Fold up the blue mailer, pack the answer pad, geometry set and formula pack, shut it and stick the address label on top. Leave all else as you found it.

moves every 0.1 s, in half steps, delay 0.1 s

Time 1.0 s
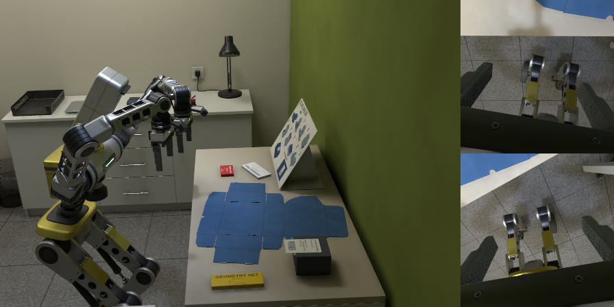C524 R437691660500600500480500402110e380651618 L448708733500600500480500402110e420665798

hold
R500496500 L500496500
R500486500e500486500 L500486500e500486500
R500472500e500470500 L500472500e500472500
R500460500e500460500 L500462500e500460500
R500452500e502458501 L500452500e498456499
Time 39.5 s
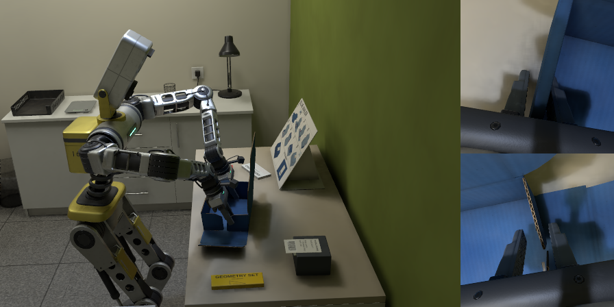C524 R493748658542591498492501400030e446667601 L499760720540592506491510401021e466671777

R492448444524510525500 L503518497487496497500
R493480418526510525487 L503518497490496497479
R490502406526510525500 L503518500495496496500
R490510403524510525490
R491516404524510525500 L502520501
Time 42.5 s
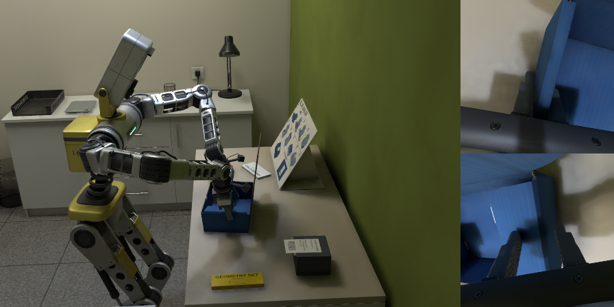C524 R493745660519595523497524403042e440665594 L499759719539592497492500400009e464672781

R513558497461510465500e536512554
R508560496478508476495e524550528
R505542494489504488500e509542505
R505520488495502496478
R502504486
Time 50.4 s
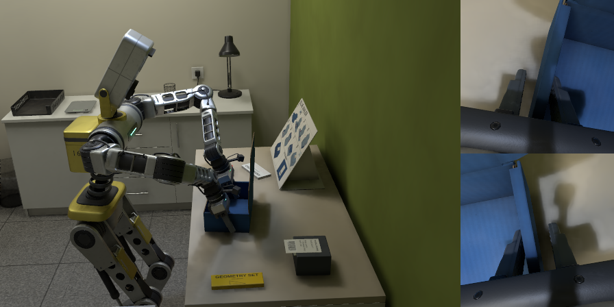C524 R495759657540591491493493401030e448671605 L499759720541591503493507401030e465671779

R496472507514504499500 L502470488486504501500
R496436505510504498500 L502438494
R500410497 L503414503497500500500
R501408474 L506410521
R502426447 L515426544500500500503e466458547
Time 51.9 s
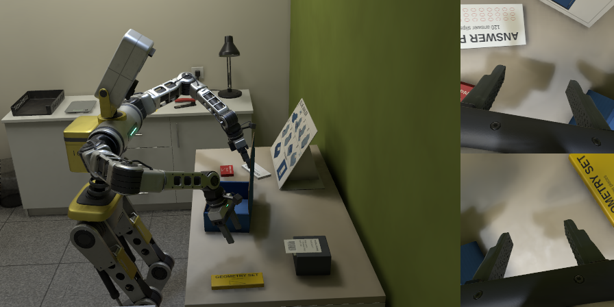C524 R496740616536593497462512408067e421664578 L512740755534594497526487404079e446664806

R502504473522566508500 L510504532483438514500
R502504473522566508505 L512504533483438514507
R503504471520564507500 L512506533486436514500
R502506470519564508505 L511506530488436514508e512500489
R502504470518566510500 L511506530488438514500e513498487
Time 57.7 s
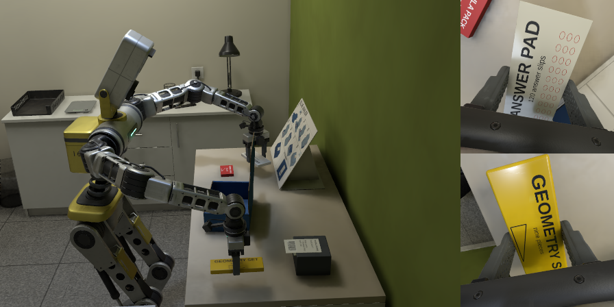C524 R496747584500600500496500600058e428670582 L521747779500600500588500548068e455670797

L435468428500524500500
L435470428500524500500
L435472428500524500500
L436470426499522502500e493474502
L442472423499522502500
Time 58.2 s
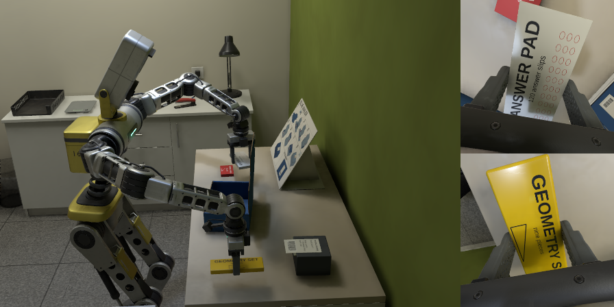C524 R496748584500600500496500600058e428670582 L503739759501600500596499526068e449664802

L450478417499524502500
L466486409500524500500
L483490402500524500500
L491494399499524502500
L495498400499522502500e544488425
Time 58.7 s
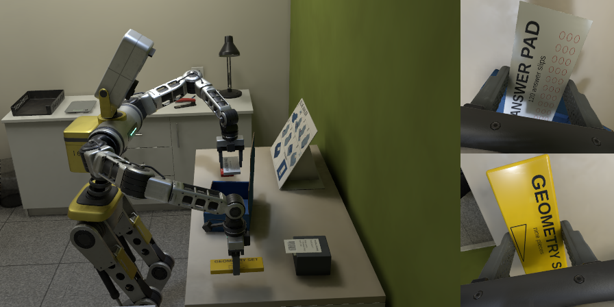C524 R496748584500600500496500600058e428669582 L493735735500600500600500504068e455659795

L495498400500518500500e541492422
L496496398500514500500e536498423
L498496399500508500500e531500419
L497498401e526500415
L497504401
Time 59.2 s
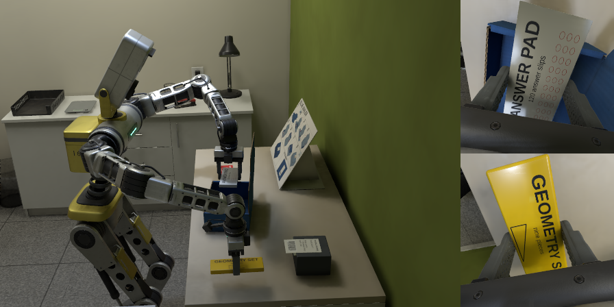C524 R496748584500600500496500600058e428669582 L492734707499600500600501491068e465658773

L496516408498500499500
L498548433
L501580464
L502596488
L504594498
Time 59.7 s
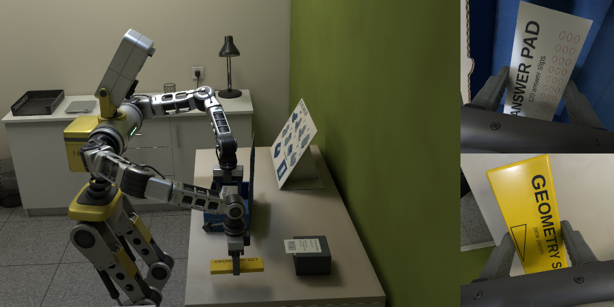C524 R496748584500600500496500600058e428669582 L491747689500600500600500491068e470665754

L502572501
L500544503
L500520500
L500512500500500500514
hold
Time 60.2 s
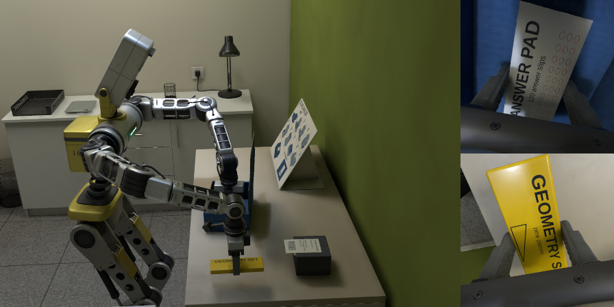C524 R496748584500600500496500600058e428669582 L491761689500600500600500491068e470675751

hold
hold
R498496509500496500500 L500496500
R487488541500476500500 L500484500
R476478576500454500500 L499466502
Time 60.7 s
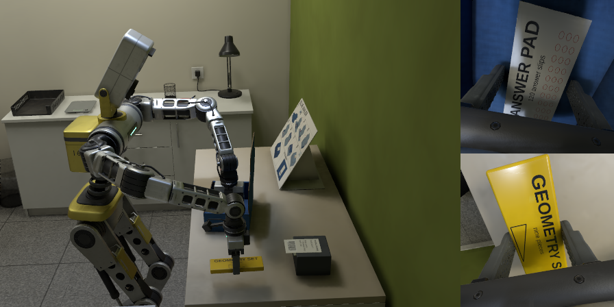C524 R496747586500600500492500600058e428669582 L491761689500600500600500491082e470675750

R470472595500444500500 L499436502e498454509
R469472597500444500500 L499410502e496442515
R469472594500444500500 L499402510
R470472595502444501500 L498410527
R472474596502444501500 L498444558
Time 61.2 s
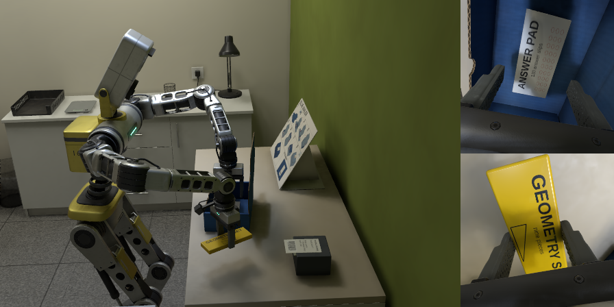C524 R488740612500600499443501582058e426664581 L491740690500600500600500491082e469664754

R475476599500444500500 L495478587500498500500
R484482601500444500500 L494500601500496500500
R495486603502442501500e547484547 L494508601500494500503
R504492602502442501500 L495512600502494501500e469498581
R511496603500446500500 L496512601502494501503e466500576
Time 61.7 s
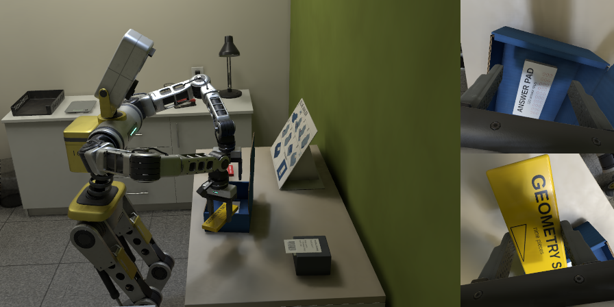C524 R484735639500600500409500540058e434660588 L490736715500600499600500494085e464659776

R514498602500454500500 L496512601500494500500e460504576
R514498602500464500500 L494512601500494500504
R514496602501480498500 L494510601502494501500
R512496601 L494512601502494501503
R512498601 L494512601500492500500
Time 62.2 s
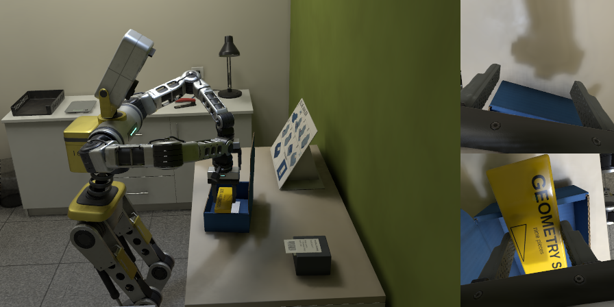C524 R488734667500600500400500509058e448660608 L489739743500600500600500500095e453660798

R513504600 L496512601500494500504
R510532581 L495512600502494501500
R509564557 L495512600502494501500
R508588528 L495510600
R505594507 L496508596
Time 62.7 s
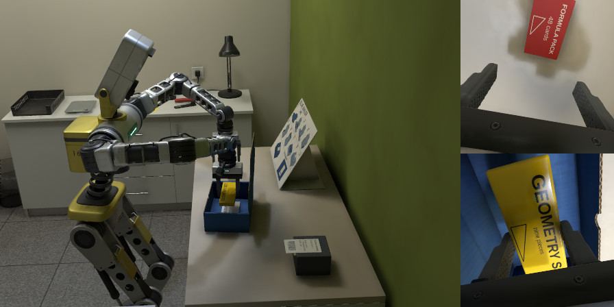C524 R491744689500600500400500509058e456666628 L488743770499600499600501506099e436666814

R501574498 L498506558
R500544497 L500502518
R501522498 L500500500
R501512498500500500513e502500507
hold
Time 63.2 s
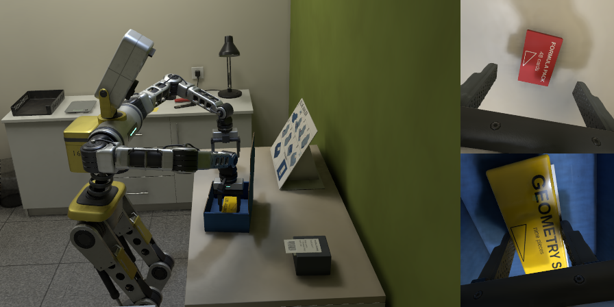C524 R491758689500600500400500509058e457676631 L487744781500600500600500506099e429669818

hold
R498500499
R498498499
R500484500
R500466500
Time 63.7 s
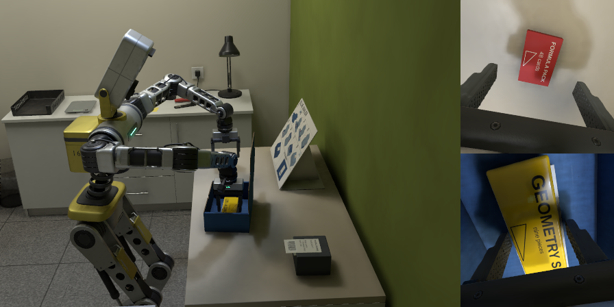C524 R491758689500600500400500509071e457675632 L487744781500600500600500506099e429669818

R500434500
R500408497
R499398486
R498400475502500501500
R497410456507500501500
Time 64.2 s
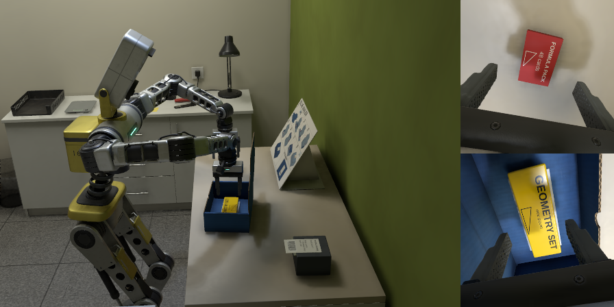C524 R491736687501600500400501509071e456664628 L487744781500600500600500506099e429669818

R496422439514500499500
R495430431527500499500
R495432431541500498493
R495432428547500497500
R495432428547500497491
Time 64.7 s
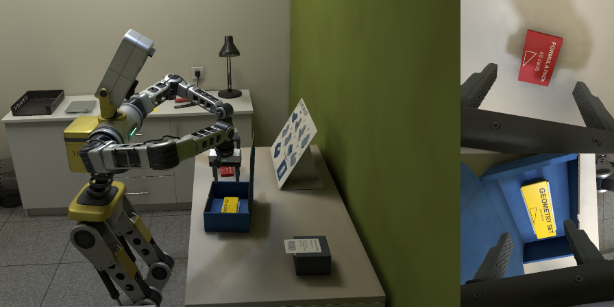C524 R490717672502598521400500509066e445658603 L487744781500600500600501506099e429669818

R498432428547500497500
R502432429547500497494e433526431
R514428433548500496500e443520450
R523430441547500497500
R519456464530500499500 L500500500
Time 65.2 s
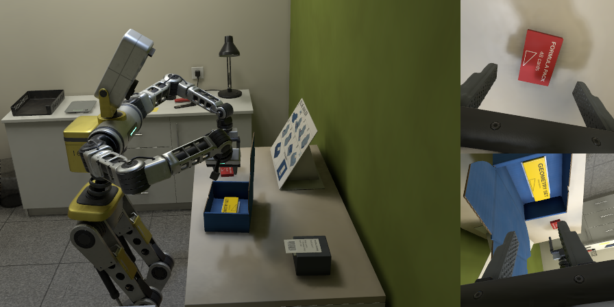C524 R491696651507576565400501509051e426664581 L487744781500600500600500506099e429669818

hold
hold
hold
R500500500
hold
R515484492511500499494
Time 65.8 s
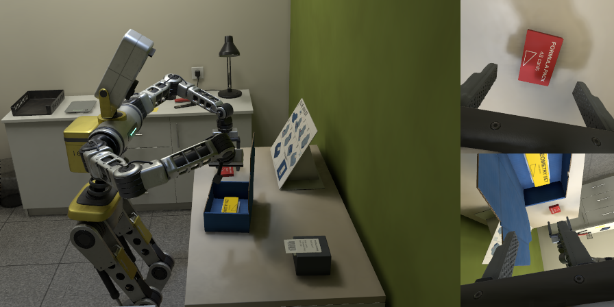C524 R492692648507570571400500509051e424666579 L487744781500600500600500506099e429669818

R543452476531500497500
R565432466537500497500
R571428465523500498500
R555446478508500499500
R526474491503500500500
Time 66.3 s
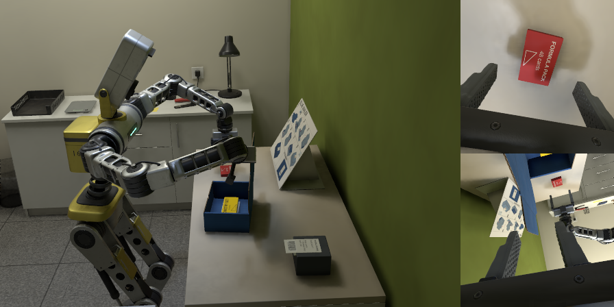C524 R504679641508554584400500509045e431667584 L487744781500600500600500506099e429669818

hold
hold
hold
L501528498500500500492
R500500500 L503556497500500500486
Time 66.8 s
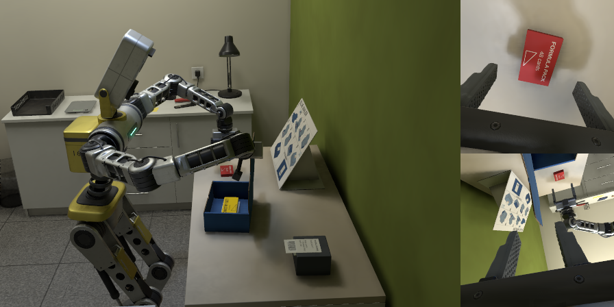C524 R508676640508553585400500509045e434666587 L487744781500600500600500506099e429669818

L504566498
L503562500501500498495e515526494
L500552500
L499542502498500499497
L500524500
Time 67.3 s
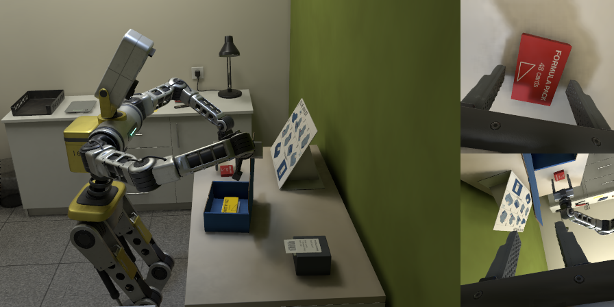C524 R508676640508553585400500509045e434666587 L488759780500600500600500506080e433674816

L500510500500500500490
hold
L500502500500500500485
hold
hold
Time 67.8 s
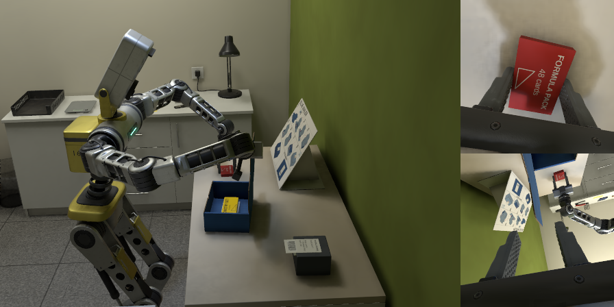C524 R508676640508553585400500509045e434666587 L488763780500600500600500506057e434675816

hold
L500498500500500500494
L500486500
L500466500
L500434500
L500416500
L500442500
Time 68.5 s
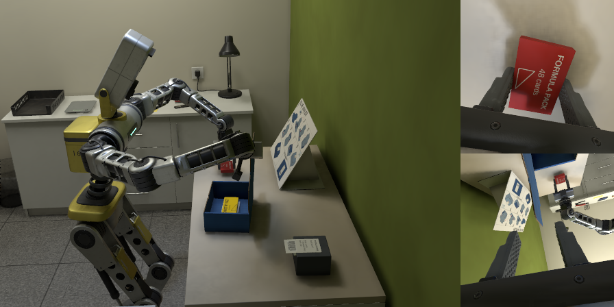C524 R508676640508553585400500509045e434666587 L488755780500600500600500506057e432673817

L498480499
L500500500
hold
hold
L500500500
L504494477500502500500
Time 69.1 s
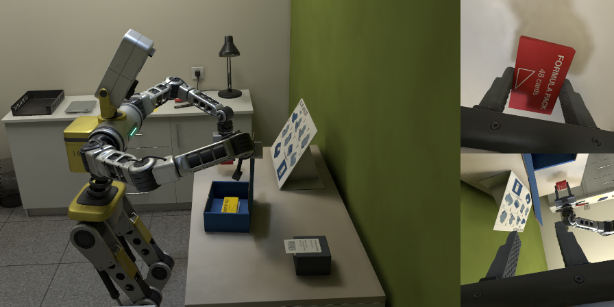C524 R508676640508553585400500509045e434666587 L488747780500600500600500506057e430672818

L508482434500506500500
L511472402500508500500e555476465
L512470395500506500500
L512470398500506500500
L510470397500508500500
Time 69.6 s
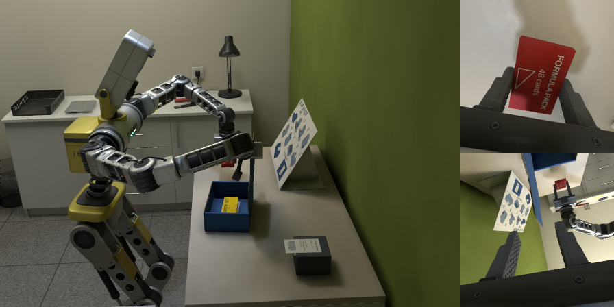C524 R508676640508553585400500509045e434666587 L490743765500600500600500502057e440668811

L512472395500508500500
L512476395499506502500
R500500500 L507480394498506499500e553482430
L502486395498508499500e549484426
L500492393e547492419
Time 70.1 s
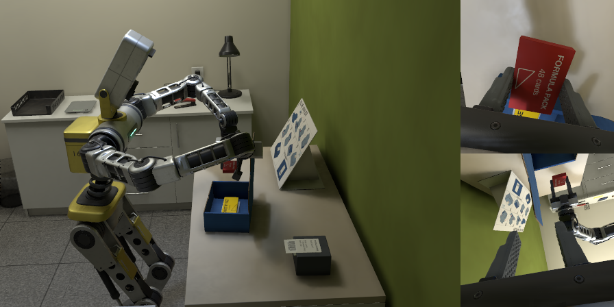C524 R508676640508553585400500509045e434666587 L492736737499600500600501495057e456663794

L497496394500504500500e542498415
L496496392e536498413
L496496392e530502411
L498506397e523508413
L500524403e518516413
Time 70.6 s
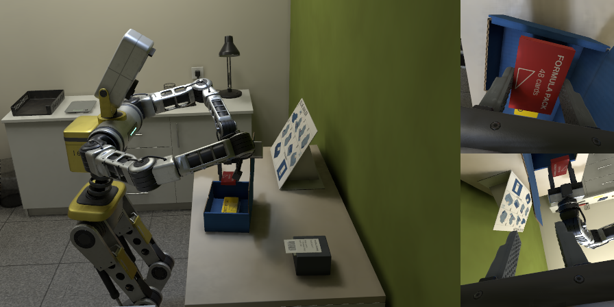C524 R508676640508553585400500509045e434665587 L491734704500600500600500491057e467662770

L500552428
L501582464
L504586493
L504560501
L502534501
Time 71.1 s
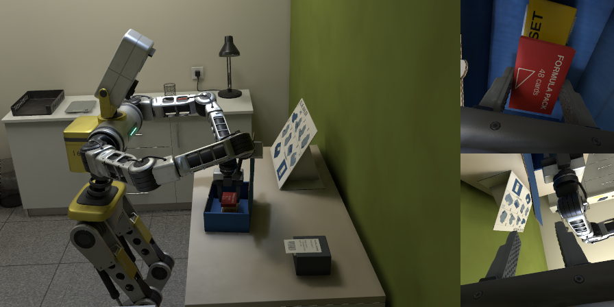C524 R508676640508553585400500509045e434666587 L491750688500600500600500491057e470672753

L499516502
L499508502500502500514
hold
L500500500500500500500
hold
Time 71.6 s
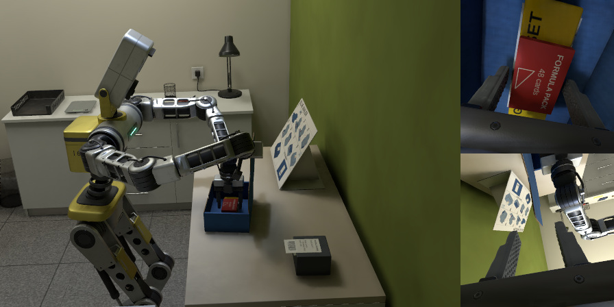C524 R508676640508553585400500509045e434666587 L491755689500600500600500490071e470675753

L500490500
L500476500
L497468503500500500494
L490468509
L482476516500500500462
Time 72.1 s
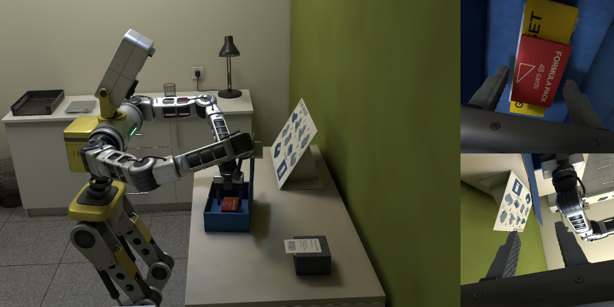C524 R508676640508553585400500509045e434666587 L491750689500600500600500491071e470672754

L472490524
L466500529500500500485
L464504530
L466504529
L466502529
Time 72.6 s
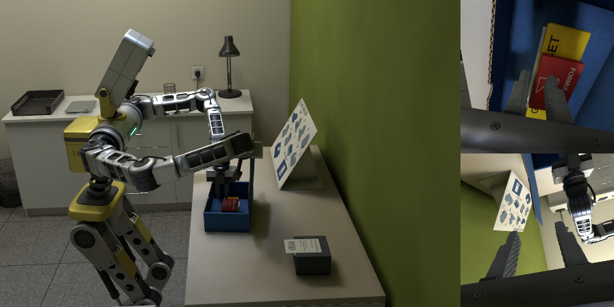C524 R508676640508553585400500509045e434666587 L484748695500600500600499491020e469669762

L474502522
L488502511
hold
hold
R505524538499500502496
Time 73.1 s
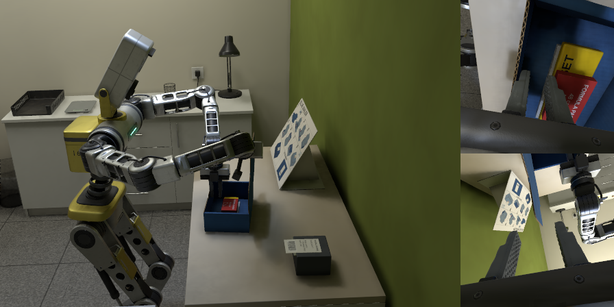C524 R508676640508553585400500509045e434666587 L478748700500600500600500491020e468668767

R510548576500500503493
R513558591 L500500500
R512556588500500503497
R511556587e528514529
R510552581
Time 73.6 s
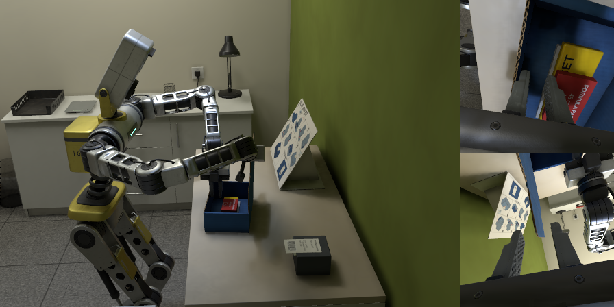C524 R510687658507553585400498509035e438670591 L478748700500600500600500491020e468668767

R506532552500500500500
R502512517500500500465
hold
hold
hold
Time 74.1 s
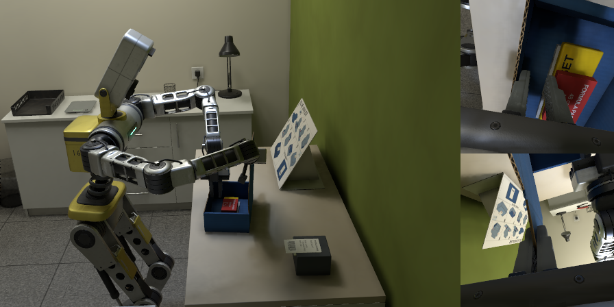C524 R512695669506553585400498509002e442672595 L478748700500600500600500491020e468668767

R500500497501500496500
R497500497499500470500
R494502501495500444500
R493506499495500431500
R496508499495500428500
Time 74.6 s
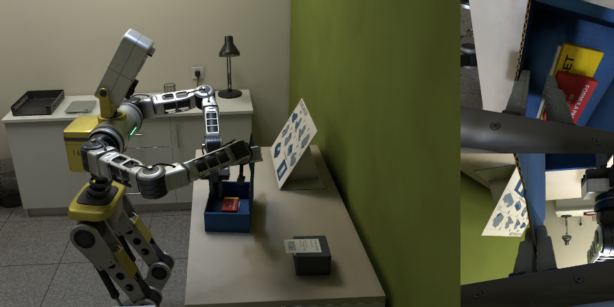C524 R511695669521551583404525509002e438674590 L478748700500600500600500491020e468668767

R498512499495498428500
R498516499495498428500
R501518498495500428500e464538475
R503520500495500428500 Le500494497
R506522499495498428500
